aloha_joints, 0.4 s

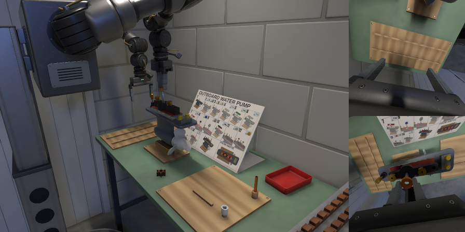R joints 110 4 -108 108 -68 13 12, 447 -32 327, 0 1 -100, 4 -100 -1, 29. L joints 100 33 -124 113 -61 -2 79, 469 250 213, 0 0 -100, -100 -4 0, 110. Torso joints 854. Base. Camera -77 -959 560, 50 80 -34, 84 -54 -3
[1.752, 0.571, -2.159, 1.971, -1.057, -0.041, 1.378, 1.00, 1.911, 0.076, -1.888, 1.892, -1.182, 0.227, 0.203, 0.26, 0.854, 0.000, 0.000, 0.000]

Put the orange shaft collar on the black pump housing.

[1.752, 0.571, -2.159, 1.971, -1.057, -0.041, 1.379, 1.00, 1.892, 0.072, -1.900, 1.883, -1.177, 0.208, 0.195, 0.18, 0.854, 0.000, 0.000, 0.000]
